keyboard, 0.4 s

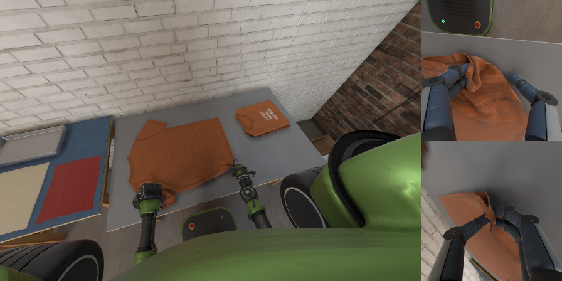R 136 806 315, -17 79 59, 3 61 -80, 0, tips 0 -8 143, 12 10 145, -12 8 144. L -317 834 108, 0 100 0, -96 0 -26, 64, tips 0 39 145, 12 -41 146, -12 -43 146. Base. Head -15 58. Camera 855, 0 85 53, 100 0 0

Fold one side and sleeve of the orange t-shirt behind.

R> x1 L> z8 thumb 0 3 0 index 0 -1 0 middle 0 1 1
